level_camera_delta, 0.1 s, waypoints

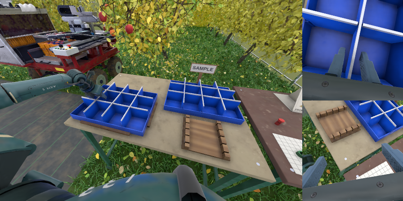R 485 239 101, -43 65 63, 59 -33 74, 110. L -310 417 518, 13 89 44, 96 0 -27, 30. Base. Camera 484, 0 65 76, 100 0 0

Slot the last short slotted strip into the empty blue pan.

R500499499501500502500 L498482491499500501500 B500500500
